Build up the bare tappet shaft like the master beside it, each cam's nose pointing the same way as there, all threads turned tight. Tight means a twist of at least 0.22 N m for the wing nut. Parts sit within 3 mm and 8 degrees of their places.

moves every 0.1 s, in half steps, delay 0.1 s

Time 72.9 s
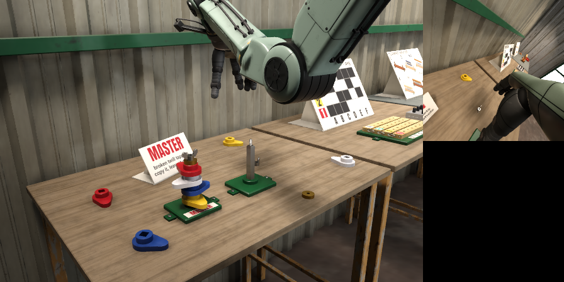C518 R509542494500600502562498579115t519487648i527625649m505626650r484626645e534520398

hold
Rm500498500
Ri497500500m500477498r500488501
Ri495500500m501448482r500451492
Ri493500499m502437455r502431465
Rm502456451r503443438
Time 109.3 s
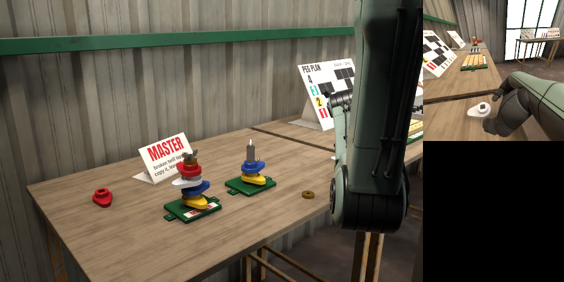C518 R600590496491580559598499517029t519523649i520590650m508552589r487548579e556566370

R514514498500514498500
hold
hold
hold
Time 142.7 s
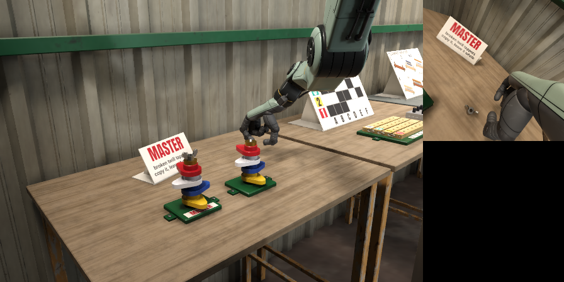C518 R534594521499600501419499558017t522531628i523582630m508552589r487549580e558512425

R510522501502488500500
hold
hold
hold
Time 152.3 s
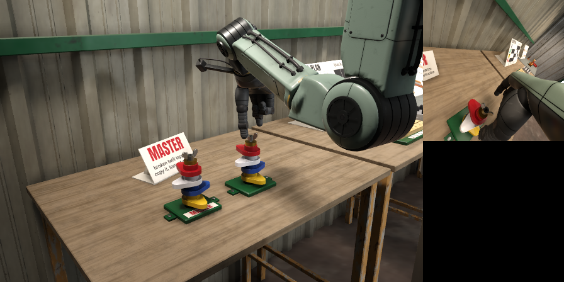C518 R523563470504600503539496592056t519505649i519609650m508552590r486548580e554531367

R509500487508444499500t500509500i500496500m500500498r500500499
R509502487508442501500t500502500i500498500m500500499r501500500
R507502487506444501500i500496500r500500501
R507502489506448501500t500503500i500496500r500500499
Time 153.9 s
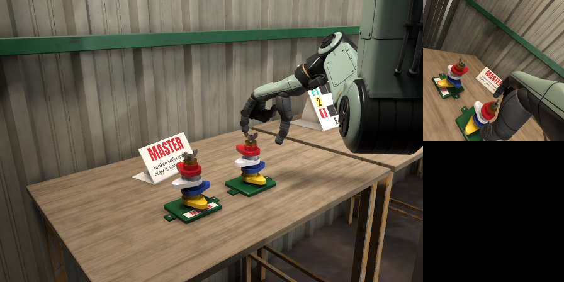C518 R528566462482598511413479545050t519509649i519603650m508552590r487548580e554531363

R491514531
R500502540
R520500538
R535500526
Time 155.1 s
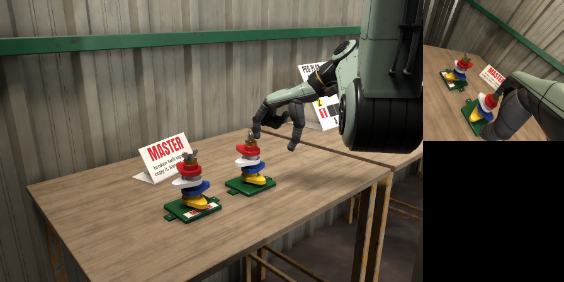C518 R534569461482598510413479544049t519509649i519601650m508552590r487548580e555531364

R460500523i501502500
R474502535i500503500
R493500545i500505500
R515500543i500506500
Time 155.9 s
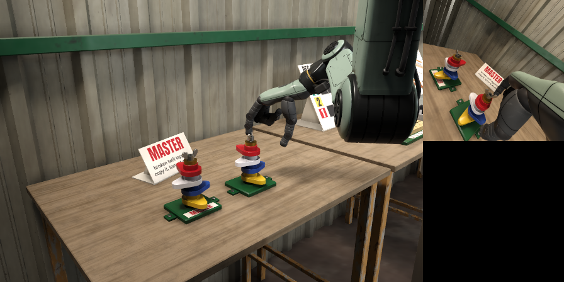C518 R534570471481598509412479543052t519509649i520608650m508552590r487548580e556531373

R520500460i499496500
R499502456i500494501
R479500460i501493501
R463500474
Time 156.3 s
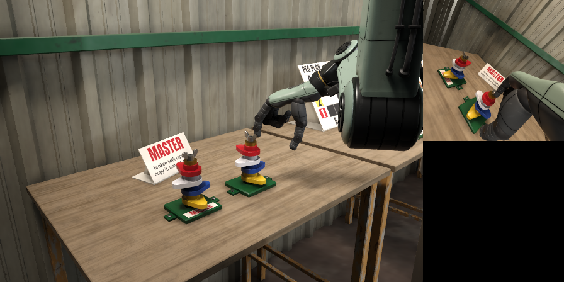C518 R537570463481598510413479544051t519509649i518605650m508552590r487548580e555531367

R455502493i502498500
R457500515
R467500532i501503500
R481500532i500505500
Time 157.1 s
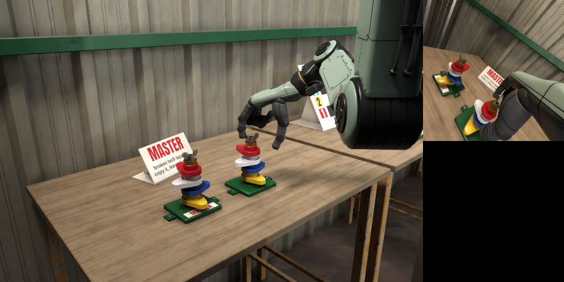C518 R527570466482598509412479543050t519509649i520603650m508552590r487548580e555531367

R506500513i499503500
R515500530
R530500533i499501500
R540500520
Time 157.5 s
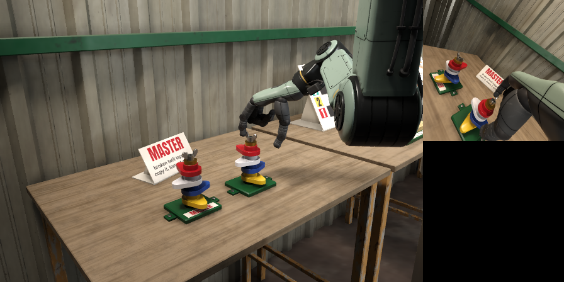C518 R529570470481598509412479543051t519509649i520606650m508552590r487548580e556531370

R544502497i499499500
R540500477i499497500
R524500463i499495500
R503500455i500494500
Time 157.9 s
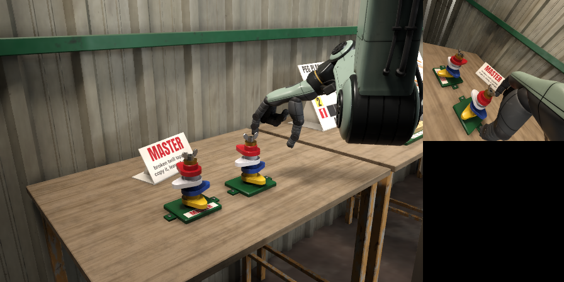C518 R538570468481598510412479543052t519509649i518608649m508552590r487548580e556531372

R483502458i501494501
R466502470i501495501
R456502489i502498501
R455500509
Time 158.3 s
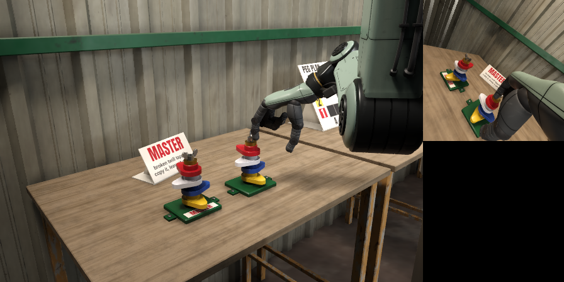C518 R533570460482598510413479544048t519509649i518600650m508552590r487548580e554531364

R467500528i501503500
R483500544i501505500
R503500546i500506499
R523500540i499506499
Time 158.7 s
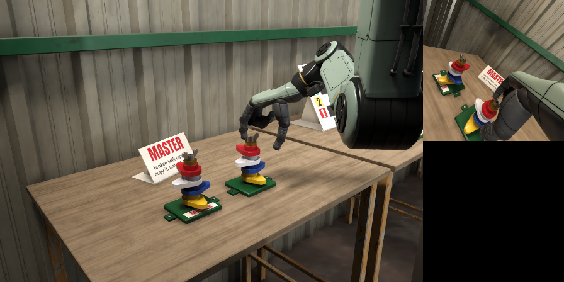C518 R527570467482598509412480543048t520509649i521600651m508552590r487548580e555531368

R539500522i498505499
R547500503i498503500
R540498483i499500500
R528500467i499497500
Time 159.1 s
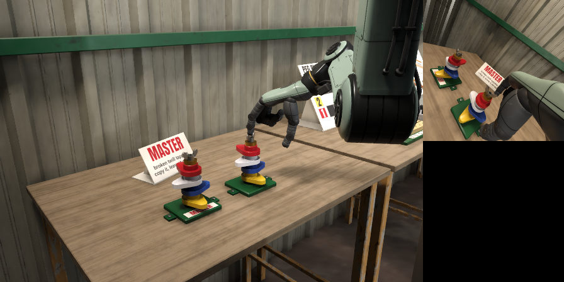C518 R535570470481598510412479543053t519509649i519609649m508552590r487548580e556531373

R509500459i500495500
R489500455i500493501
R472502467i501493501
R458502485i502495501
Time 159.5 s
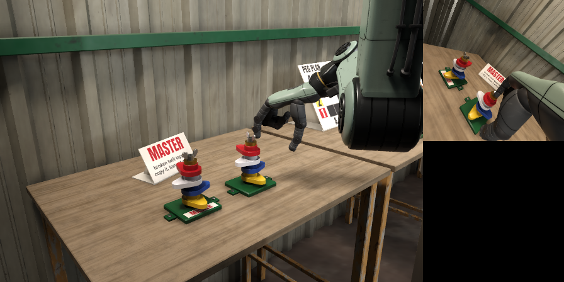C518 R536570462482598510413479544050t519509649i518604650m508552590r487548580e555531366

R458502505i502499500
R464500524
R477500533i501504500
R491500531i501507500
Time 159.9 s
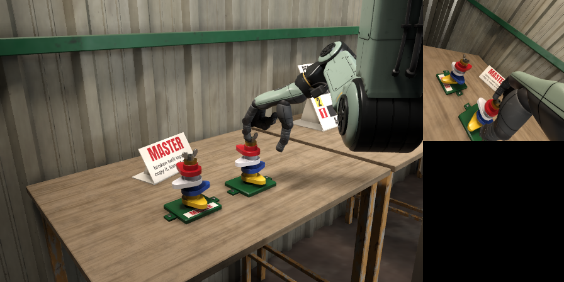C518 R528570464482598509412479544046t520509649i520596650m508552590r487548580e555531365

R503500526i500509500
R506500521i498510500
R506500517i498512499
R506498515i497512499
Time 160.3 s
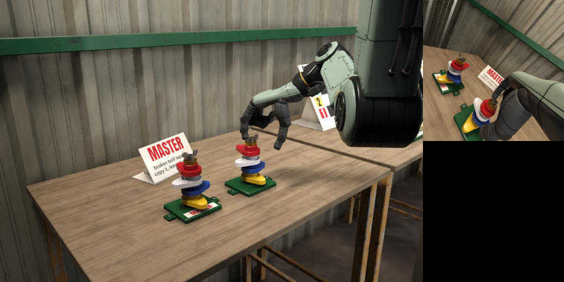C518 R528570467481598509412479542047t519509649i523598651m508552590r487548580e555531370

R506486513i497512499
R503464512t500501500i494507499
R498452514500496498500t500504500i496496500
R492460515497484494500t500508500i498500500
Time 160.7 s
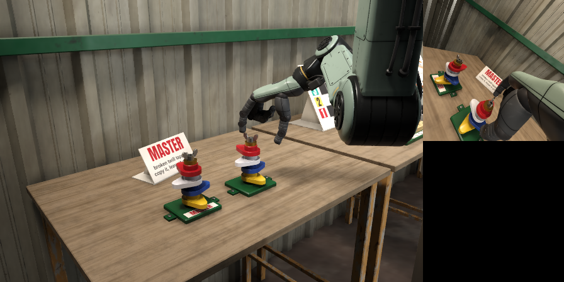C518 R528566469482598509412480542051t519509649i519607650m508552590r487548580e556531371

R482476518494468487500t500510500i501501500
R472488521494452481500t500511500
R470494523494452481500t500510500
R474496519496462484500t500509500
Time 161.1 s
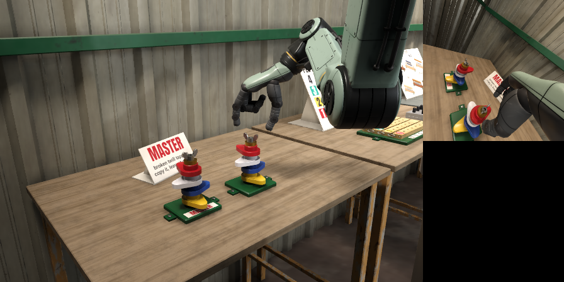C518 R524561473492600502402491516039t519521649i520606650m508552590r487548580e556529386

R485496510499476492500t500509500
R496496502500490498500t500509500
Rt500499499i500496500m500500499r500500499
Rt500501499i500490500m500500497r500500497
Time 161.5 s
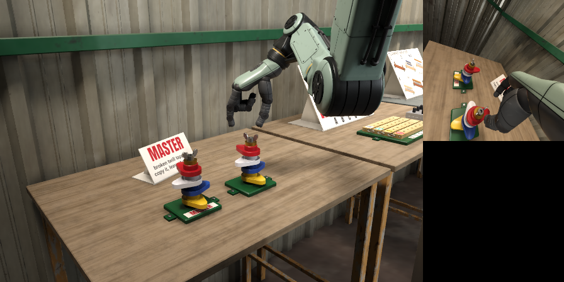C518 R522560475497600500400497501028t519532649i520606650m508552590r487548580e555526397

Rt501500500i499497500m499500500r500500499
Rt500500501i500497500m500500501r500500501
Rt500500501i500496500
Rt500502500i500491500
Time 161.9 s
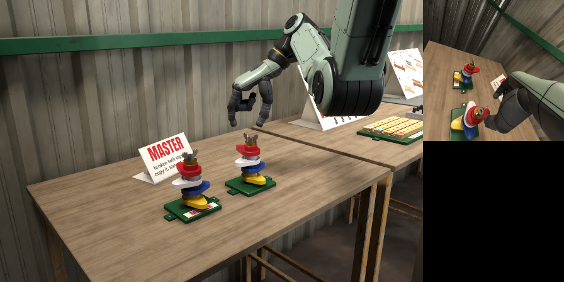C518 R522561475497600500400497501026t520531649i519599650m508552589r487548579e555526397

Rt500504500i500490500
Ri500490500
Ri501490500
Ri501489500
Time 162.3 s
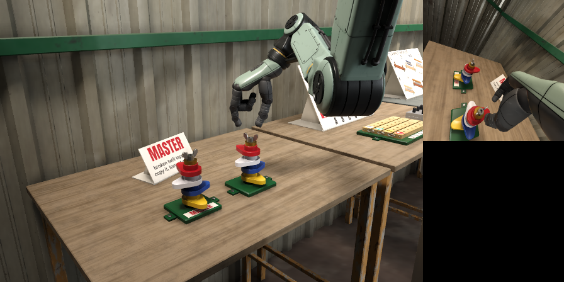C518 R522561475497600500400497501016t520534649i520587650m508552589r486548580e555526397

Rt500505499i500497499m500500499r500500499
Rt500501500i500499500m499500500r500500501
Rt500499500i500498500r500500501
Rt500501499r500500499
Rt501508498i501491498m500500497r500500496
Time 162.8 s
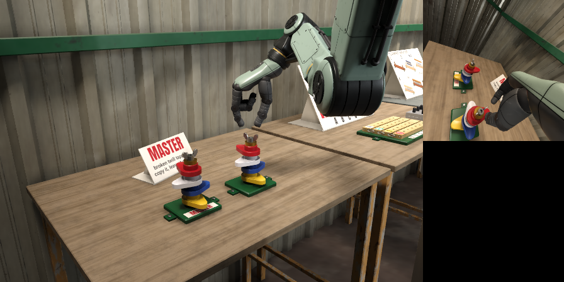C518 R522561475497600500400497501011t520536649i520580650m508552589r486548580e555526397

Rt500499500i500499500m500500501r500500499
Rt500501500i500498500m501500500
Rt499495501i499503501m500500502r500500502
hold
Rr500500501
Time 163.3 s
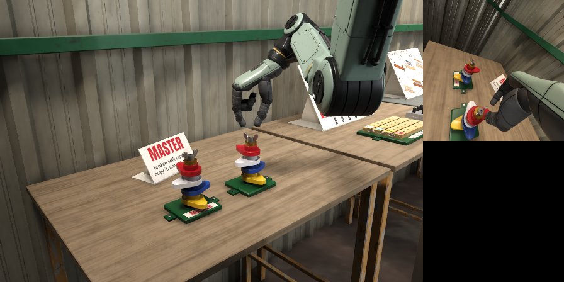C518 R522561475497600500400497501008t520537648i521577650m508552589r487548579e555526397

hold
R500502496500490500500
R499506492500474498500
R499516490500470498500
R499528488500478500500
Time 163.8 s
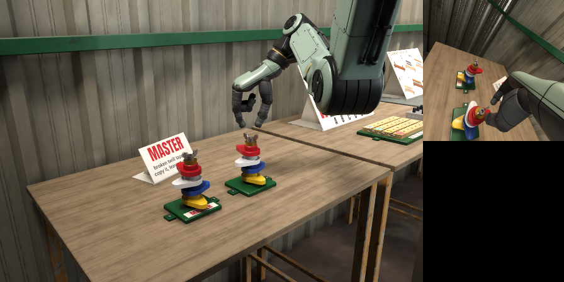C518 R522561474498600500400498492011t519535648i520578650m508552590r487548580e554525398

R499532488500486500500
R501530492
R502520498
R500508500
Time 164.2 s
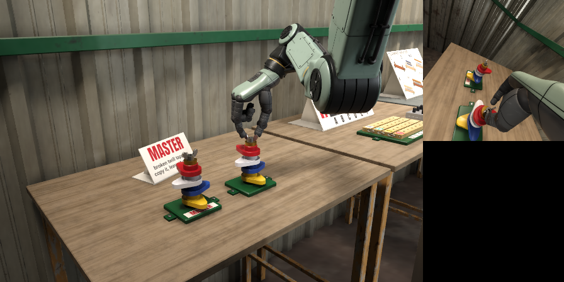C518 R522568471498600500402498480011t519535648i520578650m508552590r487548580e554525398

hold
hold
R500500500500502500500
R500500500500514500500
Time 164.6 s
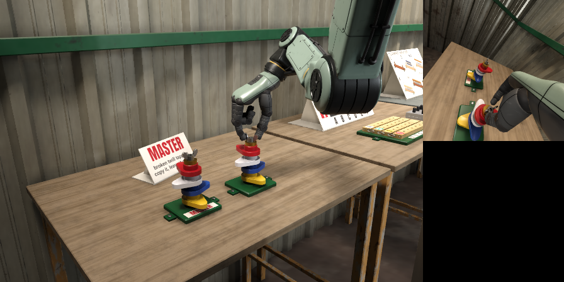C518 R522569472498600500402498480011t519535648i520578650m508552590r487548580e554525398

R500498500500528500500t501504499i501496499m500500499r500500499
R500500498500544500500t500501500i500499500m500501500r501500500
R500500498500556500500t500501500m500501500r501500500
R500500498500560500500t500505499i500496499m500500499r500500499
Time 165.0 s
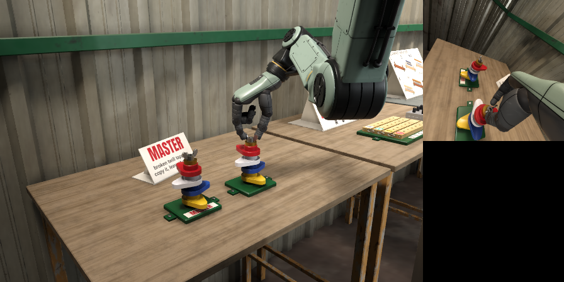C518 R522569472498600500400498501008t519537648i521576650m508552589r487548579e554527392

R502500500502560500500t502511497i501490497m500500496r499500496
R502500500502560500500t504513497i502488497
R500500500502562500500m500500496r500500496
R500500500502562500500i501490497m500500496r500500497
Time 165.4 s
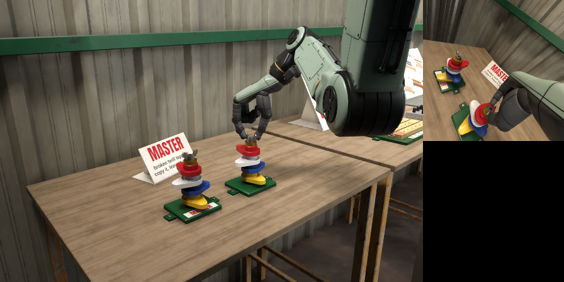C518 R522569472498600501411498545006t516539648i521574649m508553586r486548576e554530378

R502500500502560500500i501490497m500500496r500500497
R502500500502560500500t505510498m500500496r500501497
R502500500502560500500
R502500500502558500500m500500497r500501497
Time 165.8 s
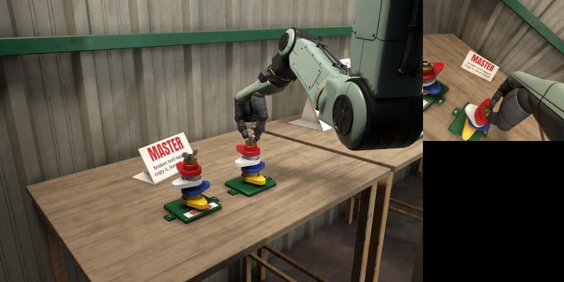C518 R522569472499600502446498584004t515540648i522573649m508553580r487549572e555531364

R502500500502556500500t505508498i500493498m500500497r500501497
R502500500502556500500t505507499m500500497
R502500500500556500500t505506499i500495499m500501497r500501498
R502500500500556500500t505505499i499495499m500501499r500501499
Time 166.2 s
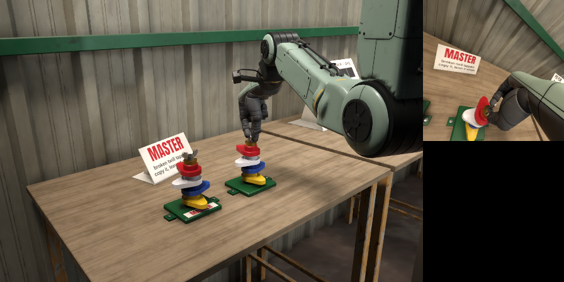C518 R522569472500600503481497598004t515540648i523573650m508553577r486550569e556531361

R502500500500558500500t505504499i499496499m500500501r500501500
R502500500500560500500t505502500i499498499m500499503r500500502
R502502500500562498500t506501500m500499504r500499504
R504500500500562498500i499499500m500499505r500498505
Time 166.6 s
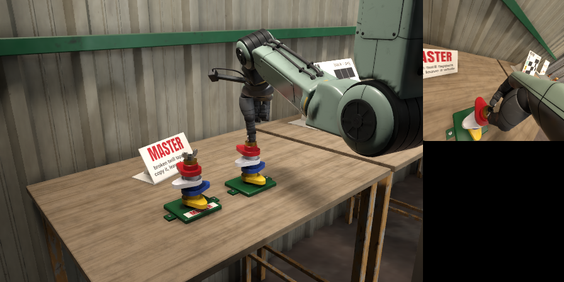C518 R522569472500600503530497595006t513539648i522574650m508553578r486551569e554531366

R504500498500562500500t507503500i499498500m500500504
R504500498498558500500t507507499i500494499m500500502r500500501
R502500498498550498500t507505500i499496499m500501499r500501498
R502500496498542498500t507504500i499497499m500500498
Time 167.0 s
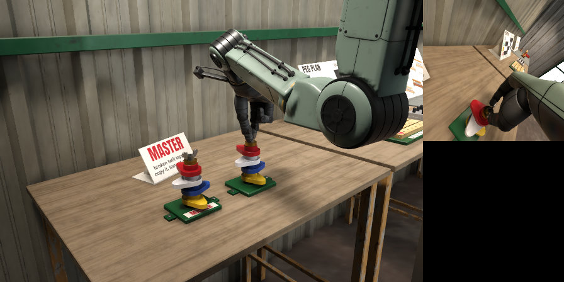C518 R522569472501600503564497577006t512538648i523573650m508553582r486549573e550530373

R502500496498536500500t508503500i498499499m500500499r500500499
R504502496498530500500t508502500m500500501r500499502
R504500496498526500500i498500500m500500503r500499503
R504500496498520498500t509501501m500500503r500499503
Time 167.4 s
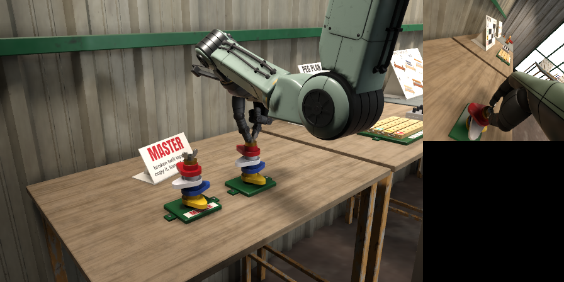C518 R522569472502600502582497557006t511538648i523573650m508553581r487550572e545529380

R503500494498512498500t510502501m500500503r500500502
R503500494r500500502
Rt511502501m500500502
Ri498501500r500500502
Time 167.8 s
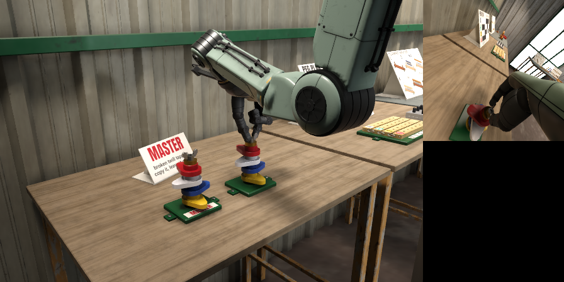C518 R522569472503600502586497550006t509537648i523573650m508553585r487549576e544529382

R501502494498496500500t511500501i499502500
R502500496500482500500t510492501i498510500m500500502r500500502
R502500498500468500500t508483501i497518500m500500503r500499502
R502500498498458500500t507480501i496522500m500500503r500499502
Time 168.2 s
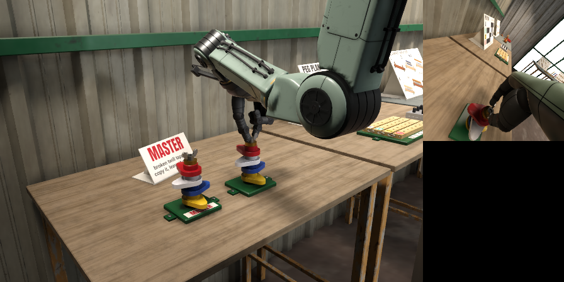C518 R522569472502600502581497559010t512535648i523575649m508553587r486549578e545529380

R502490498498460500500t508483500i497518500
R500466500500470500500t504492500i499507500r500500501
R504454502502474504500t501498500i500501500
R516456500507470511500
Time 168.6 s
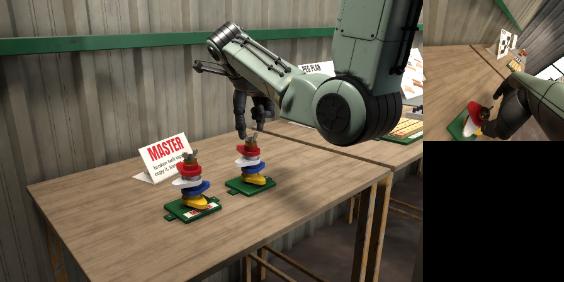C518 R522564472502600502562497579040t520515649i519597650m508553589r487548580e549530374

R526466499510466517500
R532478500510466521500
R534488502511466523500
R533492504511466523500
